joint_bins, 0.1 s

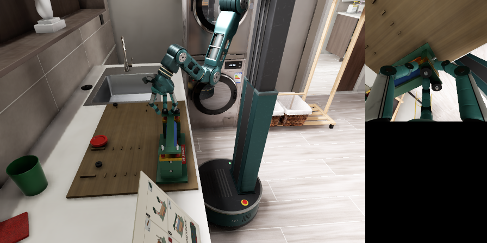R joints -42 21 112 -11 -94 -168, 423 275 178, 0 0 -100, -91 -42 0, 39, tips 0 -28 152, 24 14 152, -24 14 152. Torso joints 835. Base. Camera 410 1110 672, -6 -83 -56, -100 9 -2

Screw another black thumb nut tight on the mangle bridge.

128 128 129 128 128 128 63 128 129 128 127 127 128 129 127 128 128 128 128 128
